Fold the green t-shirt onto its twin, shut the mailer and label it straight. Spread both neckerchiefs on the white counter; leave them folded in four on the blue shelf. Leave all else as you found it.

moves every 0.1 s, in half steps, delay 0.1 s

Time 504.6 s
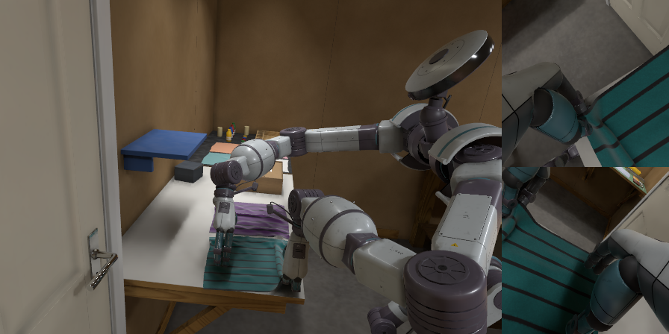C518 R490654496501600500493500400094t521500654i530615655m506615655e553588613 L541658470504588547507453588000t519450653i531440654m505437656e584586367

R489522493
R494518494
R496510496
hold
hold
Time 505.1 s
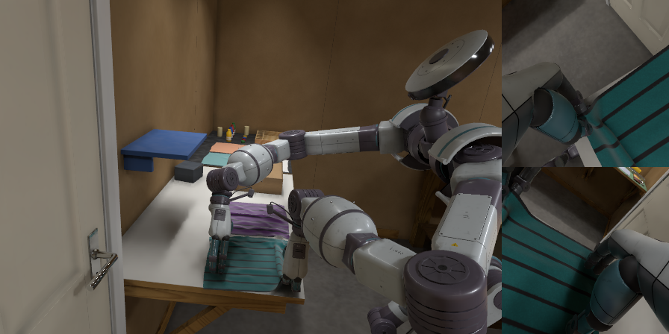C518 R488659494501600500493500400094t521500654i530615655m506615655e552591610 L541658470504588547507453588000t519450653i531440654m505437656e584586367

hold
R500502502
R500508502
R500512500
R500512500500502502500
R500510500
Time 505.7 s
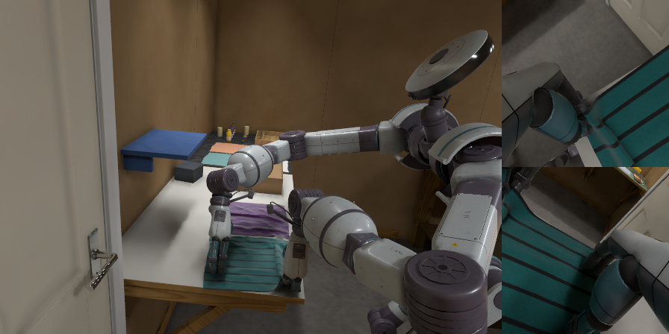C518 R488660494500600500493500400094t521500654i530615655m506615655e552591610 L541658470504588547507453588000t519450653i531440654m505437656e584586366

R500510500
Rt501501500m500499500
Rt501505500i500498500m500498500
Rt501507500i500497500m500497500
hold
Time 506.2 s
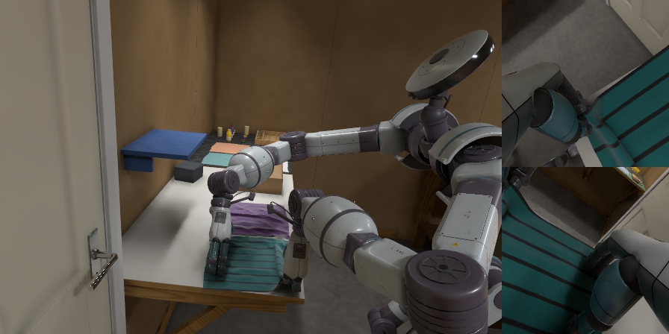C518 R488661494499600499492499400093t521501654i530615655m506615654e553592610 L541658470504588547507453588000t519450653i531440654m505437656e584586366

Rt500504500i500498500m500497500
Rt500502500m500497500
Rt500501500
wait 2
R498508502t500499500
R496508502
R492508503500502498500
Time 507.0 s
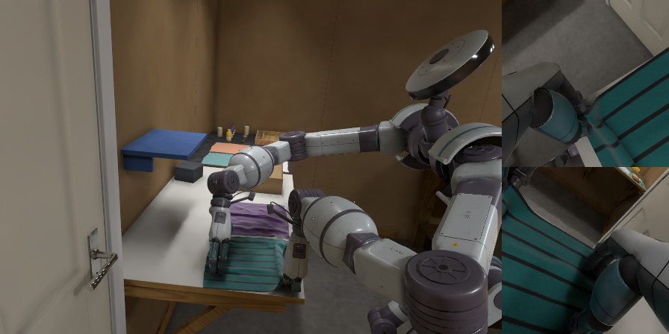C518 R488661494499600500492500400086t522505653i530612655m506611654e553592610 L541658470504588547507453588000t519450653i531440654m505437656e584586366

R486508503500504498500
R482508503500504500500
R480508503500504500500
R480506503500506500500
R480506503
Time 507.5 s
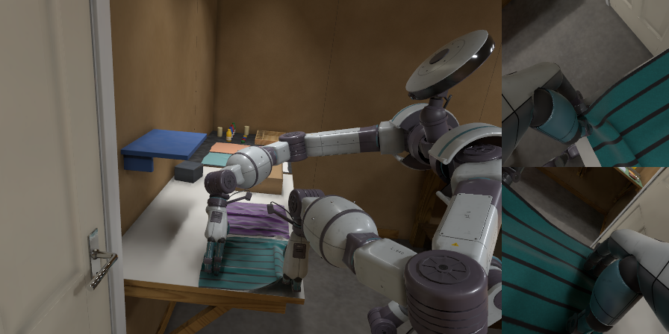C518 R484661495500600500489500401087t522504653i530612655m506611654e552592609 L541658470504588547507453588000t519450653i531440654m505437656e584586366

R480508505500504500500
R482508505500506500500i500501500
R484508503
R486508503500504500500
R490506503
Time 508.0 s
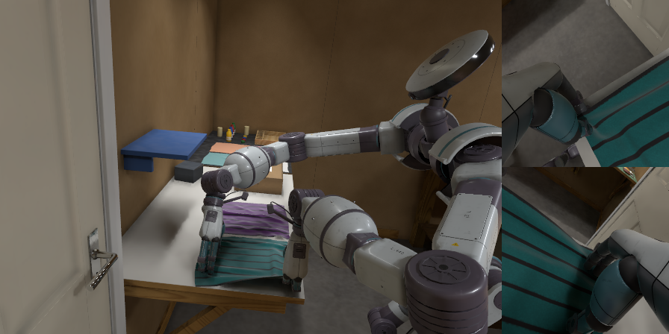C518 R480661495500600500485500401088t522504653i530613655m506611654e552592607 L541658470504588547507453588000t519450653i531440654m505437656e584586366

hold
R496506500
hold
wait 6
L500500498t506472488
L500498496t505482493i498509496m501504496
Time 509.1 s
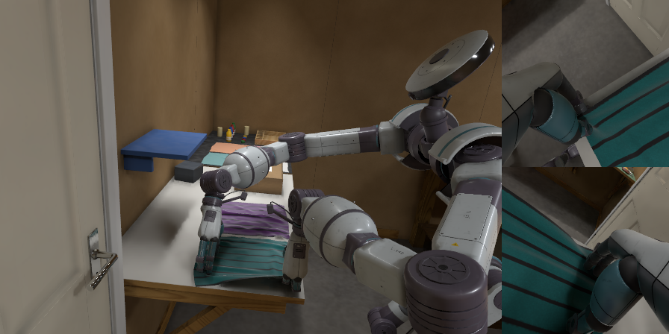C518 R480661495500600500485500401088t522504653i530613655m506611654e552593607 L541658470504588547507453588000t519450653i531440654m505437656e584586367

L500498494t503501498i499491500m501488500
L498496494t503515500i499485500m501482499
L498496494t503518501i500480501m501483499
L498496494t501516501i500482500
L500498494t500506501i500491500
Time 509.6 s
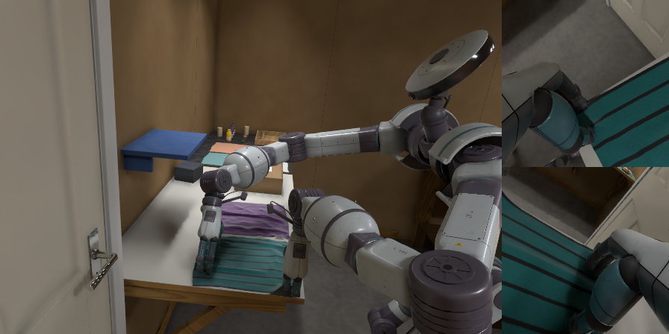C518 R480661495500600500485500401088t522504653i530613655m506611654e552593607 L541657469504588547507453588024t521465653i529422655m506419654e585586366

L500498496t500501500
Li500501500
L498500498
hold
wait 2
L500500496
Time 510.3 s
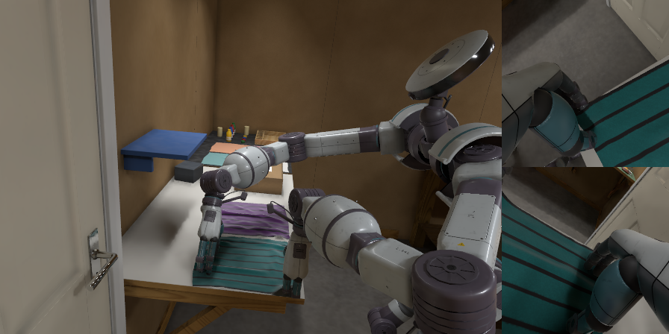C518 R480661495500600500484500401088t522504653i530613655m506611654e552592607 L540656468504588547507453588030t521467653i529417654m506417654e586585365

L499500492
R498502502 L499500490
L497500486
R498498500 L497500484
R500496500 L499500482
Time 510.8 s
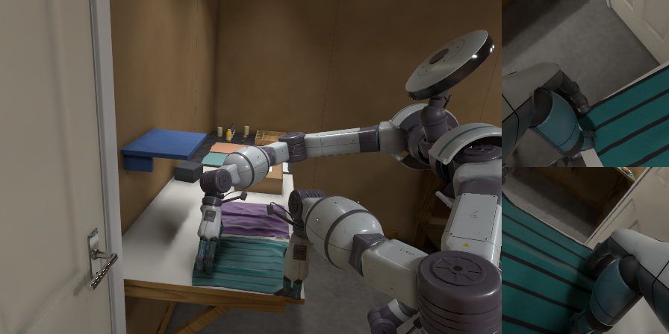C518 R479661496500600499484500401088t522504653i530613655m506611654e552593607 L540656465504588547507453588030t521467653i529417654m506417654e588585364

R500492500 L499500482
R500490500 L499498480
R500488500t500496500i500503500m500505501 L498496478
R500488500 L501496480
R500486500m500504500 L499496482
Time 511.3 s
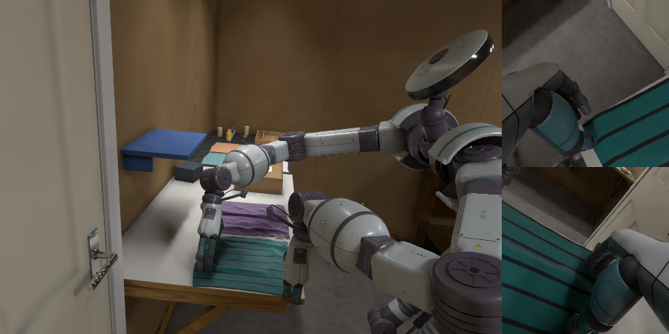C518 R479659496500600499484500401092t522502653i530614655m506613655e551592608 L540655460504588547507453588030t521467653i529417654m506417654e592583361

R500484500 L499496484
R502482502502508500500 L497494488496508502500
R502482504502516500500 L497492492492514503500
R502488504500512500500 L498492496
L498498500496504500500
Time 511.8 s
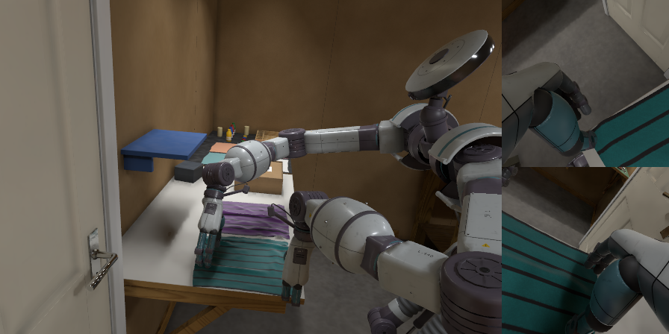C518 R480654496500600501478501403095t522500653i530615655m506616654e551589609 L539654457506590544513456589030t521467653i529417654m506417654e594582359

hold
hold
R507490508500512500500t500502500m500498500e503482518 L496492496494512502500t500502500i500497500m500498500
R513478519500524500500t500505500i500497499m500495500e509470537 L494482496490522505500t500506500i500494500m500494500
R520468529500528500500t500508500i500494499m500492500e513466549 L490474499486528505500t500509500i500491500m500491500
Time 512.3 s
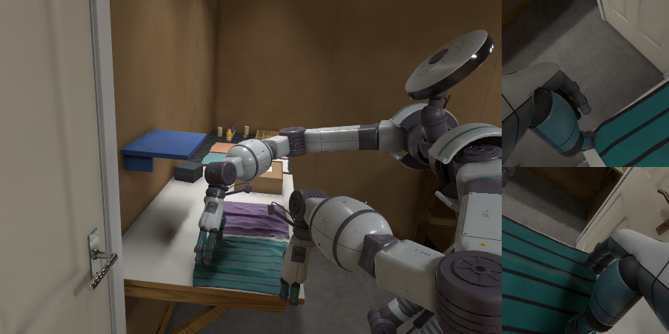C518 R480653497500600500472500404094t522501653i530615655m506615654e552587611 L539653456507591540519459589032t521468653i529415654m506415654e593582360

R524472532500528500500t500510500i500491500m500490500e515470549 L488474501484528503500t500511500i500490500m500490500
R524474532500528500500t500511500i500490500m500489500e520470551 L484474501484528503500t500510500i500491500m500491500
R524478532500528500500t500510500i500489500m500495500e519472547 L482476501486528505500t500506500
R526482530500530498500t500503500i500495500m500495500 L484480503488528505500e484486507
R524484530500530500500t500502500i500496500 L486484503490530507500e490488507
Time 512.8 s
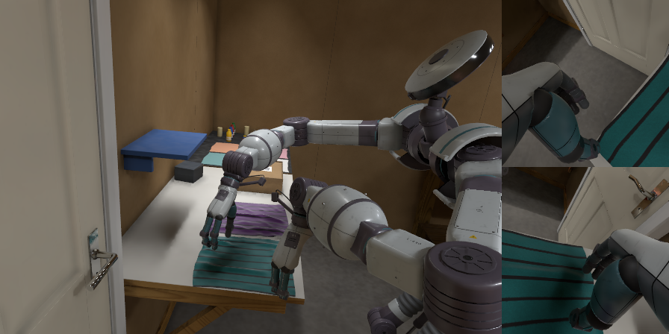C518 R487646505500600500448500415065t522516653i530600654m506602654e556579624 L535647456512596526543472586059t521482653i530403654m506402654e588579362

R524484528500532500500m500499500 L484484505493534509500e498490502
R526488528500532500500t500508499i500493499m500498499 L484486507495536508500e504490496
R526486526500534500500t500501500i500499500m500499500 L482486507495536508500
R526488526502534500500t500504500i500498500m500497500 L483488509497536508500
R528488528502534500500t499498500i500503500m500500501 L481488511497536508500
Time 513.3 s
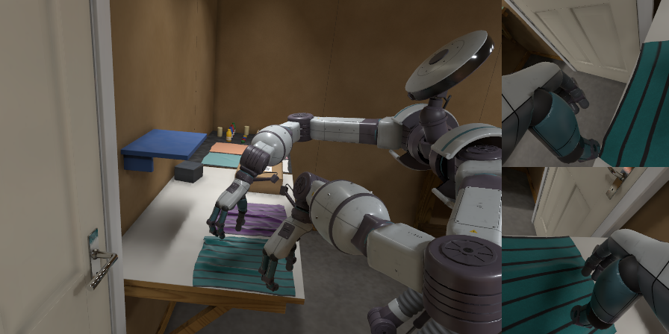C518 R493642513500600500425500434058t522519653i530596654m506599654e561576633 L531643457512598515569481569059t521482653i530402654m506402654e588576362

R530490528502534500500i500502500 L479488512497536508500
R530490528500534500500t500498500m500501500 L477488516497536508500
R530490528500532500500e513496517 L477488518497536508500
R532492530502532498500 L477490518497536508500
R532492530502534498500 L475490520497536508500
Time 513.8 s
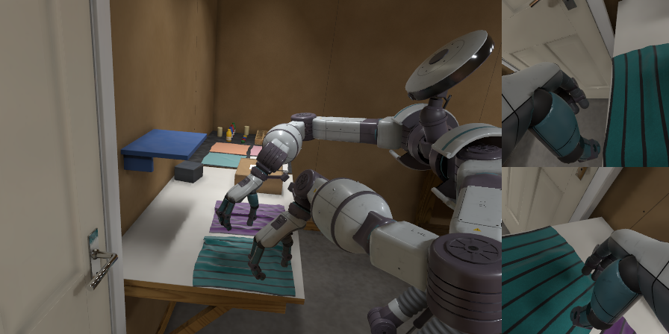C518 R501639520500600500408500460060t521518653i530598654m506598655e566576639 L525640460509599508590488543059t521482653i530402654m506402654e589575361

R534496526502532500500 L475492520497534508500
R532496524502530500500 L475492520499532508500e500492500
R530496524502528500500 L477494520498530506500e500490498
R528496522502526498500 L479496520498528506500
R525498520502522498500 L481498517498524506500
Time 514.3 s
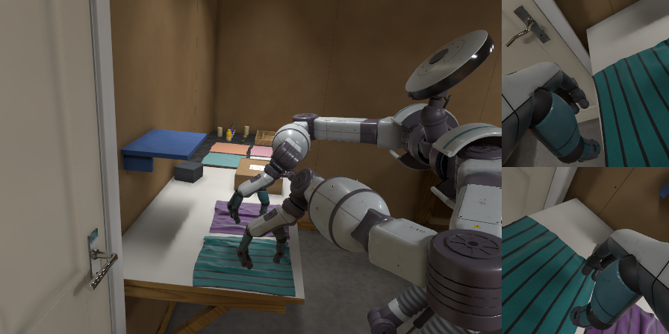C518 R509638527500600500401500487060t521518653i530598654m506598654e568577642 L518638465505600502599495514059t521482653i530402654m506402654e588573362

R523500516502520498500 L483498515498522506500
R519500515502516500500e500496500 L485498513498518504500
R517500513502514500500e500496502 L487498513500516504500
R515500511502512500500e500500502 L489498511500514502500
R513500507502510500500e498500498 L491500509500510502500
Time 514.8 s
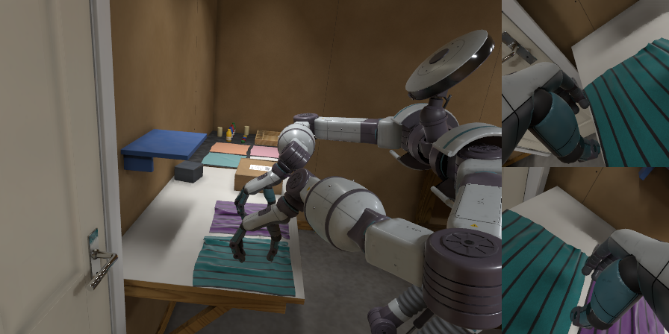C518 R515637532500600500400500504060t521518653i530598654m506598654e569577643 L514637469501600500600499496059t521482653i530402654m506402654e587573362

R506500504 L494498504500506502500
R502500502500502498500
hold
L500500500
R498502500 L500502500
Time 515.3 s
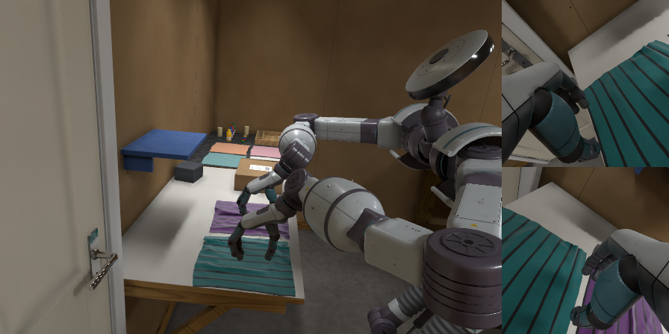C518 R516637533501600500400501507060t521518653i530598654m506598654e569577644 L513637470500600500600500493059t521482653i530402654m506402654e587573362

R496508498 L496508500
R494516498 L494518500500498500500
R490528499500498500500 L492530503
R488536499 L488538505500498500500
R486540499500498502500 L486540505500498500500
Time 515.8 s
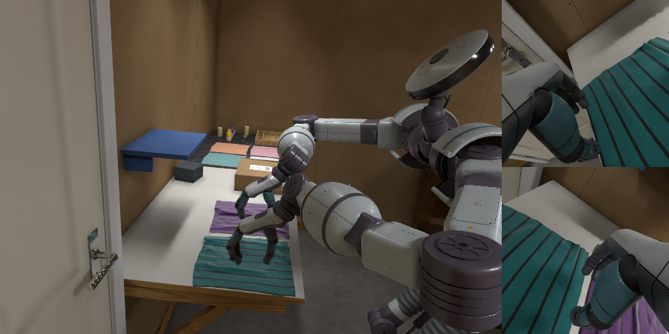C518 R515642532501600500400501507060t521518653i530598654m506598654e569579643 L512641470500600500600500494059t521482653i530402654m506402654e586575363

R486540497500498502500e500516496 L486540505500498500500e487512511
R486542497e500514496 L488542505500498500500e487512511
R486540499500498500500e500516496 L486540503e489514511
R486540499e502520498 L488542503500498500500
R486538499500498502500e500518494 L488540505
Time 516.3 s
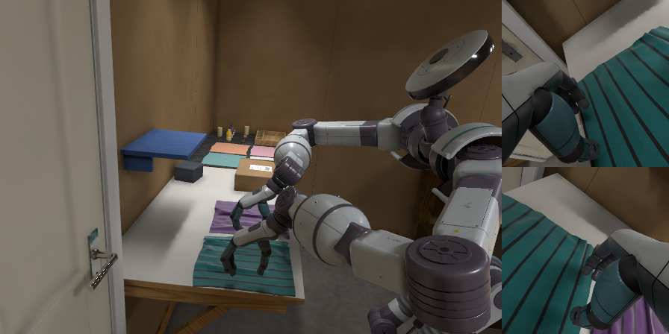C518 R511652532501600501400501505060t521518653i530598654m506598654e569584641 L508652471500600500600500495059t521482653i530402654m506402654e583579366

R490530499498498502500 L490532505500498502500
R494522498 L494522502
R496510498 L496510500
L500504500
hold
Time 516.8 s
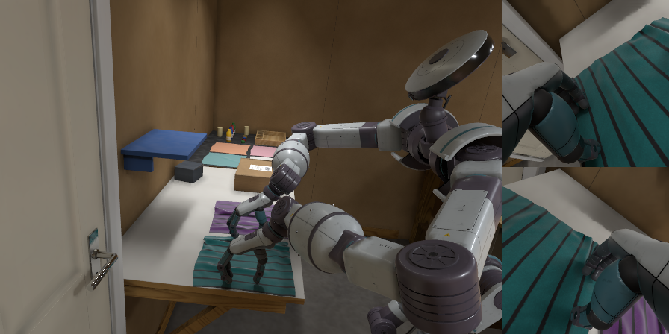C518 R509658531500600500400500504060t521518653i530598654m506598654e569588641 L506658472500600500600500497059t521482653i530402654m506402654e581582368

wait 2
R500502502 L500502500
R500506502 L500506500
R502510500 L500510500500500498500
R502512500 L502512500
R500512500 L502512500
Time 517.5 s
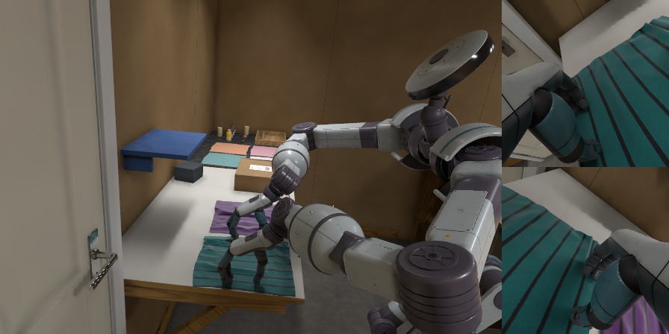C518 R509659531500600500400500504060t521518653i530598654m506598654e569588641 L507660472500600500600500497059t521482653i530402654m506402654e581583368

R500510502 L502510500
R500508500
R498508500 L500508500
R498510500
R500508500 L500506500t501501501i501500501
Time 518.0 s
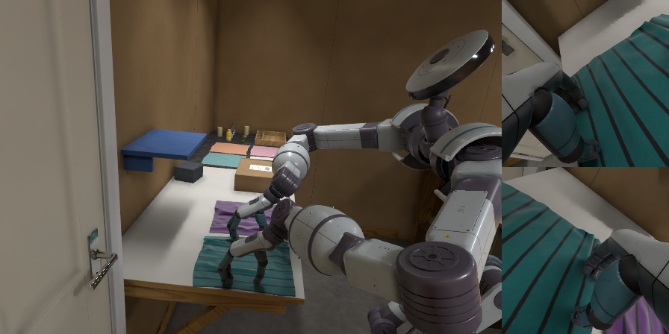C518 R509661532500600500400500504060t521518653i530598654m506598654e570589641 L507660472500600500600500497059t521482653i529402654m506402654e581583368

hold
R500506500
Rt500499500 L500508500t501501500
R498506500 Lt501502500
hold
Rm499500501 Li500499500
Rt500499501
Rt500503500i500497500m500497500 Lt500497499i500504499m500503500
Rt500505500i500495500m500495500 Lt500495500i500506500m500505501
Lm500505500
Rt500505500i500496500m500495500 L500506500t500496500i500505500m500505500
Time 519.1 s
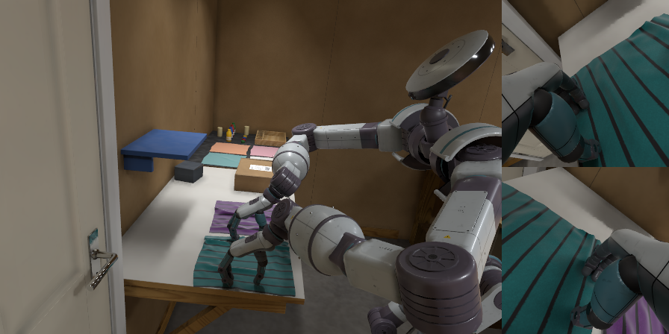C518 R509661531500600500400500504057t521518653i530595654m506596654e570589640 L507660472500600500600500497056t521481653i530405655m506404654e581583368

Rt500505500i500496500m500495500 Lt500496500i500506500m500505500
Ri500496500m500495500 Lt500496500i500506500m500505500
R498508502500500500500t500505500i500496500m500495500 L500508500t500496500i500505500m500505500
Rt500506500i500496500m500496500 Lt500495500i500506500m500505500
R498506500i500496500m500496500 Lt500495500i500506500m500505500
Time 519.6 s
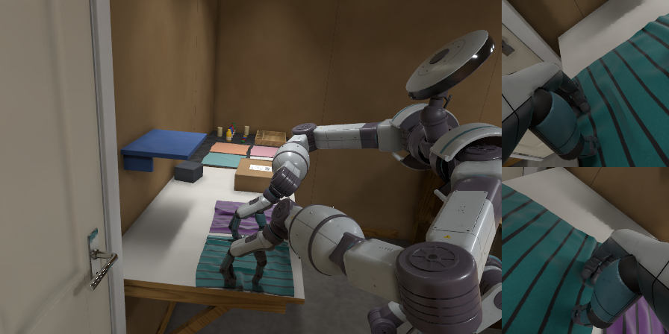C518 R509661531500600500400500504047t521521653i530589654m506588654e570589641 L507660472500600500600500497043t521476653i530412655m506412655e581583368

Rt500506499i500496500m500496500 Lt500495500i500506500m500505500
Rt500507499i500496500m500496500 Lt500495500i500506500m500505500
Ri500496500m500496500 Lt500494500i500506500m500505500
Rt500504500i500496500m500496500 L500506500t500494500i500506500m500505500
R500508502t500504500i500496500m500496500 Lt500494500i500506500m500505500
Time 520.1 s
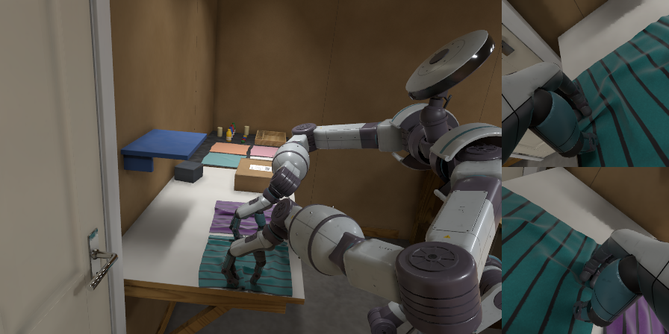C518 R509661531500600500400500504034t521528653i530584654m506581654e570590641 L507660472500600500600500497029t521470654i530421655m506420655e581583368

Ri500496500m500496500 Lt500494500i500506500m500505500
Rt500504500i500496500m500496500 L500508500t500494500i500506500m500505500
R498506500t500505500i500495500m500496500 Lt500494500i500506500m500505500
Rt500505500i500495500m500496500 Lt500493500i500507500m500505500
R498508500t500505500i500495500m500496500 Lt500493500i500507500m500505500
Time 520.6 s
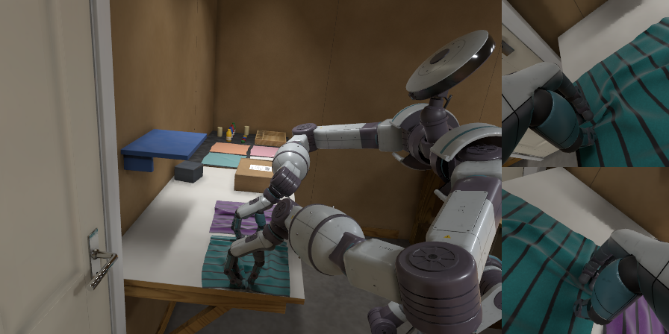C518 R509661531500600500400500504025t521531653i530578655m506575654e570590641 L507660472500600500600500497013t521462654i530430655m506428655e581583368

Rt500506500i500495500m500495500 Lt500492499i500507499m500505500
Rt500506500i500495500m500495500 Lt500492500i500506499m500506500
R496506502t500507500i500495500m500495500 Lt501493500m500506500
Rt500508500i500495500m500495500 Lt501492499m500505499
Rt500508499i500494500m500495500 L496508498t501491498i500504499
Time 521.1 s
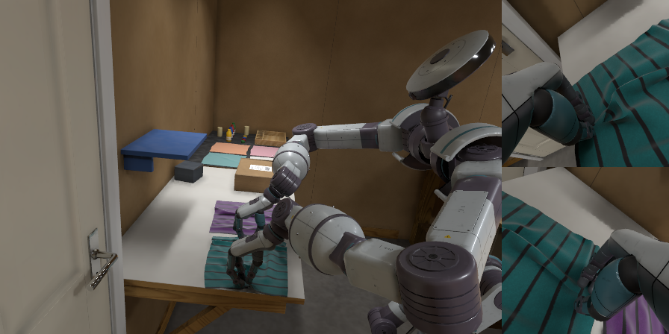C518 R509661531500600500400500504013t521536654i530570655m506568654e570590641 L507660472501600500600499497000t521455655i530439654m506436655e581583368

R498508500t500509499i500494500m500495500 Lt502480493i499510496m500506497
Rt500509499i500493499m500495500 Lt503470488i499516493m501509495
Rm500497500 Lt504468486i499519491m501510494
R498506500t500506500 Li500520491m501506496
Rt500507500
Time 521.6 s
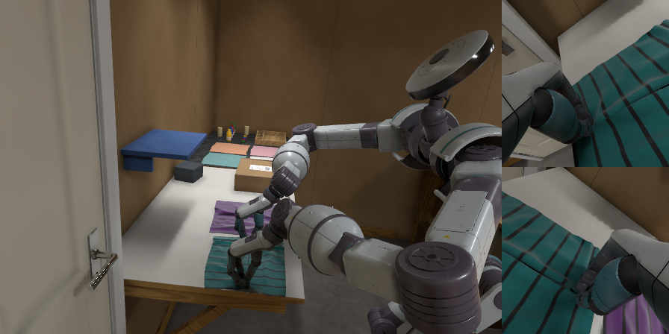C518 R509661531500600500400500504000t521544654i530562655m506561655e570590641 L507660472501600500600499496000t518450653i526439654m506442653e581583368

Rt500508499
Rt501509499 L500508500
Rt501509497i500497499m500498499
Rt502520493i499489495m501495497
Rt504529488i499481492m501491495
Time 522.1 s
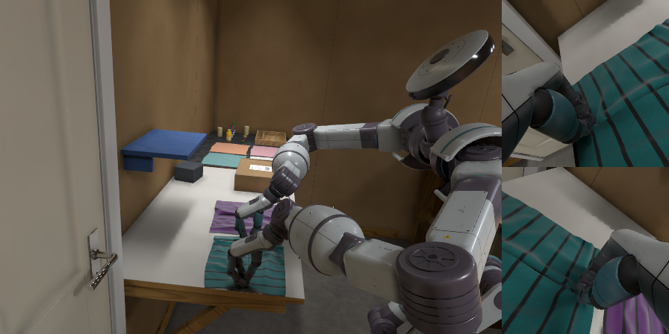C518 R509661531500600500400500504000t521548654i530562655m505561655e570590641 L507660472500600500600500497000t520449653i531440654m507441653e581584368

Rt504531487i499479491
R498506502m501493496
hold
R498508502
hold
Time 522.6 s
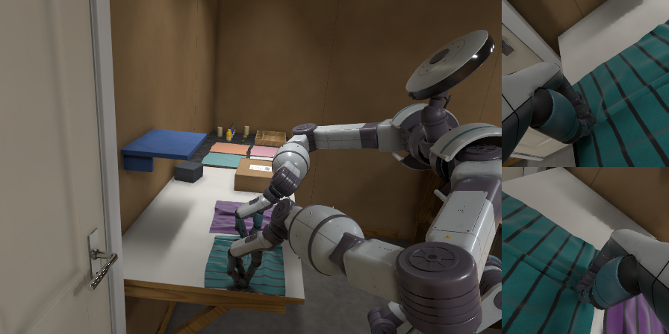C518 R509661531500600500400500504000t520551653i529561654m506558653e570590641 L507660472500600500600500497000t520449653i531440654m507441653e581584368

hold
hold
hold
R498506502
hold
hold
R498508500
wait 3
R498506502
hold
hold
R498508500
hold
hold
R498506502
hold
R498508502
hold
hold
R498504500 L498504500
R498500500 L498498502
R498492500 L500492502
R500484500 L500484502
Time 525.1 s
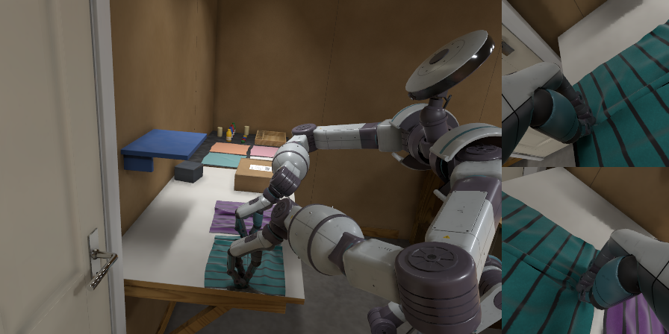C518 R509661531500600500400500504000t520551653i529561654m506558653e570590641 L507660472501600500600499497000t520449653i531440654m507441653e581583368

R500480500t505530487 L500480500
R502480500 L500480500
R502480500 L500482500
R500480500 L500482502
R498482500502500500500t501500500i501501500m499506501 L500482502t502496499i499500499m499496501
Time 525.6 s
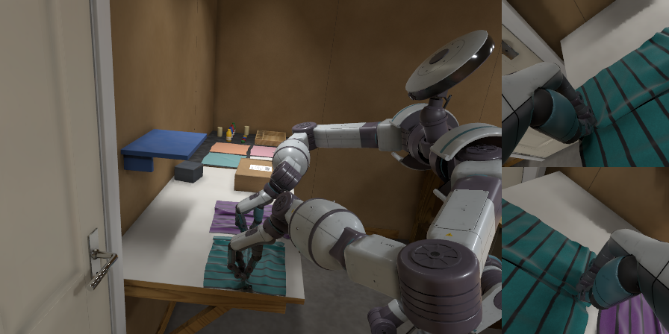C518 R509655531500600500400500504000t520551653i529561654m506558653e570588641 L507655472500600500600500497000t520449653i531440654m507441653e581582368

R500482500i501503500e494484498 L500482502i499499499
R500484498t501501500 L500484500t502492497i499502498m500498500
R500488498 L500488500500502502500t503480493i498512495m500504498
Rt502504499i500502500 Lt503481493
Rt502503499i500503500 L500500500500500500500t502490496i500507497m500502499
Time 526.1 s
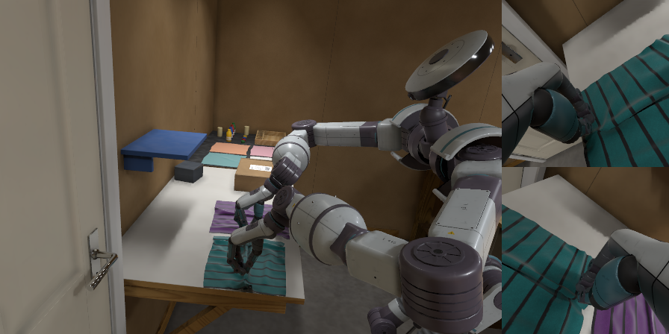C518 R509651531500600501400500504000t520548654i530562654m505564654e569585641 L507651473500600500600500496000t520447652i530436655m506438653e581581367

Ri500503500 Lt502500499i501501499m500498501
Ri500503500 Lt501501500i501500500
Ri500503500 Lt501500500
R500500500 L500500500
Rt501503499 Lt501498499
hold
Ri501503500
Ri501503500
Ri501503500
Ri500503500
Ri500503500
Ri500503500
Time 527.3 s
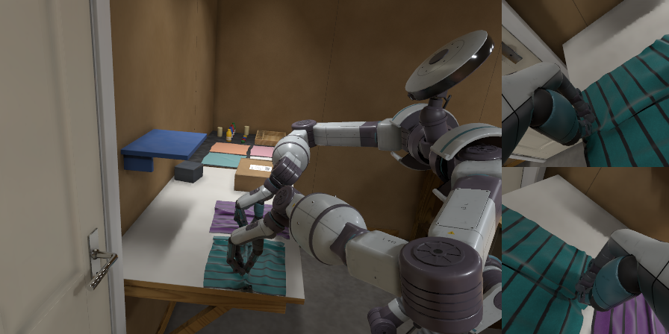C518 R509651531500600501400500504000t519548654i530561654m505564654e569585641 L507651473500600500600500496000t520449652i531436654m506437654e581581367

Ri500503500
Ri500503500
Ri501504500 Li500502499
Ri501504500
Ri501504500
Ri500504500
Ri500504500
Rt501503499i500504500
Ri501504500
Ri501504500
Ri501503500
Ri500503500
hold
Ri500504500
Ri500504500
Ri501504500
Ri501504500
Ri501504500
Rt501503499i500504500
Ri500504500
Ri500504500
Ri501504500
Ri501504500
Ri501504500
Ri500504500
Ri500504500
Ri500504500
Ri501504500
Ri501504500
Ri501504500
Ri500504500
Ri500504500
Rt501503499i500504500
Ri501504500
Ri501507501 Lt501498500
R502500500t501496500i501510502m500506501 Lt501505501i500494501m500494501
Rt501480501i502527503m500518501 L502502500t501520502i500484502m500484502
R504502500t501469501i503538502m500532502 L506502500t501531501i500468501m500472501
R506504498t500470500i499529499m500524500 L508504499t500530500i499474500m500470500
R508504497t500483499i498518498m500515499 L508504499500502500500t500518499i499481499m500480499
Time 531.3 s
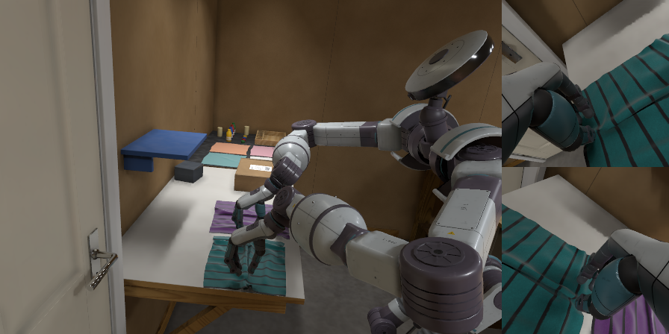C518 R509652531500600501400500504032t520531654i533585658m505582656e569585641 L507651473500600500600500496027t521467654i531419656m505420656e582581367

R510504497498502500500i498505498m500508499 L506504500m500490499
R510504497 L506504500t501502500i500496499
R508504497t501500500 L508504499
R506504498 L508504499e502494498
R508504497 L508504499
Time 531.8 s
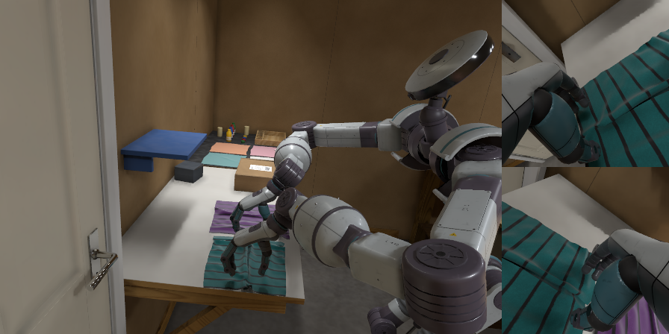C518 R511653531500600500400500505066t520514653i531601655m505600655e569587641 L509652473500600500600500495065t521485653i530400655m505400654e583581367

R508502499500502500500t501501500i499499499 L506504500
R506502500 L506504500
hold
hold
hold
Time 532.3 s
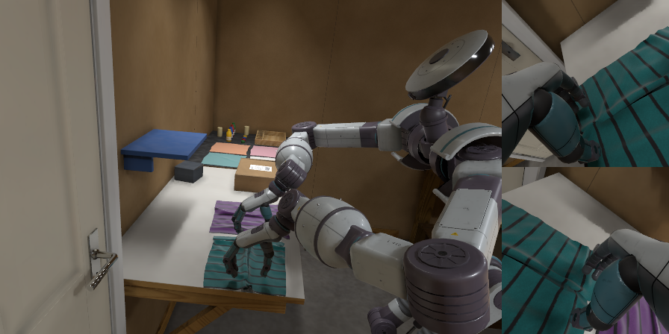C518 R513653530500600500400500506065t521515653i530600654m505600655e569587641 L511653473500600500600500495065t521485653i530400655m505399654e583581366

L500500500500502500500
hold
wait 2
R500508500 L500508500
R500516500 L500516500
R500522500 L500522502
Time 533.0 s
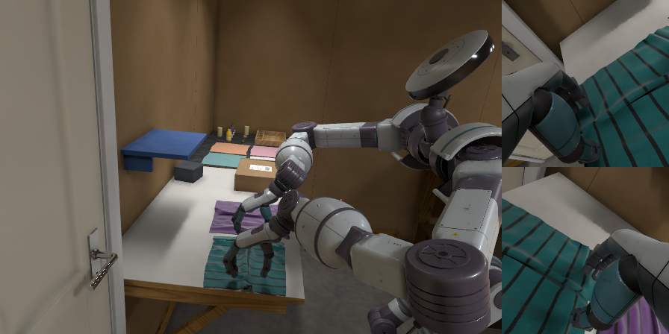C518 R513654530500600500400500506065t521515653i530600654m505600655e569587641 L511654472500600500600500494065t521485653i530400655m505399654e583581366

R500524500 L500522502
R500524500e500506498 L500522500
R500520500 L500518500502498500500
L500510500
L500504498500500500500
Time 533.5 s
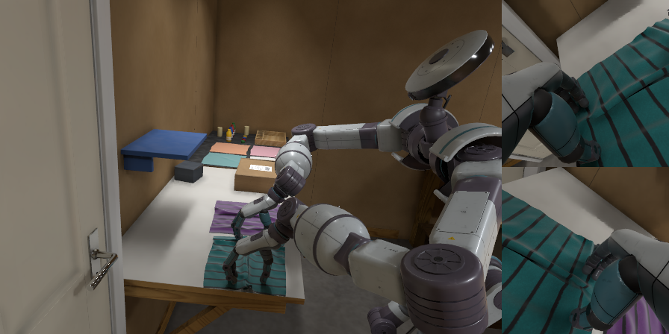C518 R513660530500600500400500506065t521515653i530600654m505600655e569590640 L511659473500600501600500495065t522485653i530400655m505399654e583583367

hold
R500500500
hold
R500504500 L500502500
R500506500 L500506500
R500508500 L500508500
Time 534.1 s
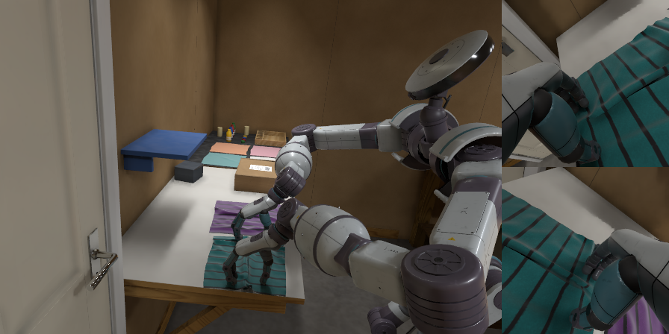C518 R513660530500600500400500506065t521515653i530600654m505600655e570590640 L511659473500600500600500495065t522485653i530400655m505399654e583584367

R500506500 L500506500
R500506500 L500506500
R500508500
Rm501500500 Lt500499500
hold
L500506500
Rm500501500 Lm501501500
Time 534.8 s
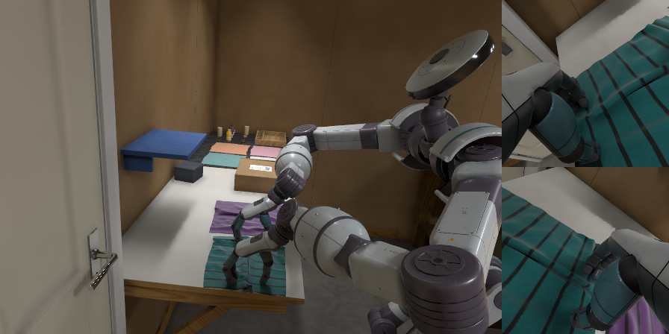C518 R513661530500600500400500506064t521515653i530600654m506600654e570591640 L511660473500600500600500495065t521485653i530400655m505399654e583584367

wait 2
Rt500497500i500504500m500505500 L500506500t500503500i500496500m500496501
R502506500t500492500i500507500m500509500 L502506500t500508500i500492500m500491501
R506506500t500487500i500510500m500514500 L506506500t500513500i500488500m500486501
R508508499t501483500i500512500m500516500 L508506499t500517499i500489500m500482500
R508508499t501482499i500511500m500518500 L508506499t500517499i500491500m500480499
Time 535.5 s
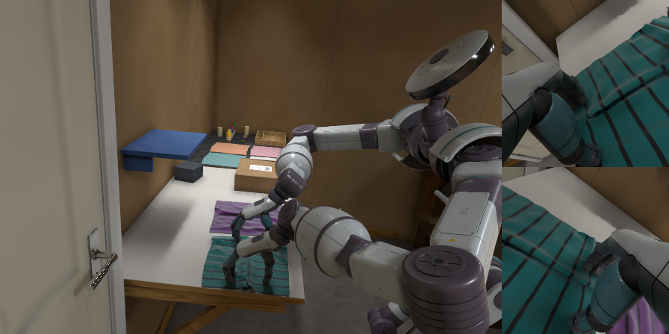C518 R514661530500600500400500506083t521506653i530609654m506611654e570591640 L512660473500600500600500495083t521494653i530389655m506391655e583584367

R508506499t501482498i500510500m500518499 L506506500t500510500i500491500m500480499
R508506499t500484497i500507500m500518499 L506506500t500507500i500493500m500482498
R508506499t500493499i500510500m500516499 L508506499t500506499i500490499m500484498
R508506499t500499500i500509499m500512499 L510504499t501508498i500491499m500488498
R508506499t500503501i500507499 L510504499t501507498i500493498m500502501
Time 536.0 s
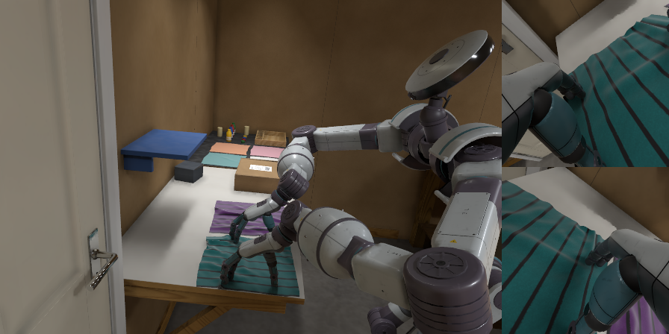C518 R516662530499600500400499506119t522483651i530627654m506638653e570592640 L513661473500600500600500495119t521510652i530374654m506361652e584585366

R508506499m500501500 L508504499t501506498m500509502
R508506499t500502501m500493502 L506506500i499498499m500510502
R508506501m500490502 L508506499t500501500i499500500m500508502
R510506501m500488502 L510506499t500498501i500501501m500507502
R510508499i500501500m500489502 L510506499m500508502
